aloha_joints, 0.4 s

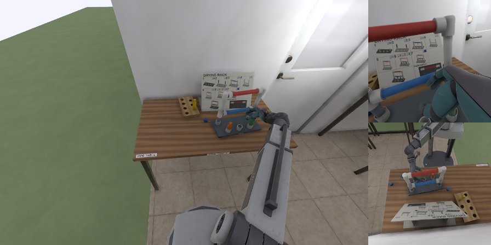R joints 27 86 118 52 -56 -11, 735 -163 130, 24 67 -70, 95 -32 2, 41, tips 15 19 122, 24 75 123, 6 76 123, -8 31 79, -12 32 67. Torso joints 562. Base. Camera 29 181 776, 67 8 -74, 12 -99 0
[0.474, 1.501, 0.118, 0.904, -0.979, -0.200, 0.44, 0.015, 0.019, 0.122, 0.024, 0.075, 0.123, 0.006, 0.076, 0.123, -0.008, 0.031, 0.079, -0.012, 0.032, 0.067, 0.562, 0.000, 0.000, 0.000]

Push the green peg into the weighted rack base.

[0.477, 1.473, 0.123, 0.950, -0.984, -0.208, 0.44, 0.015, 0.019, 0.122, 0.023, 0.075, 0.123, 0.006, 0.076, 0.123, -0.008, 0.031, 0.078, -0.022, 0.033, 0.073, 0.560, 0.000, 0.000, 0.000]
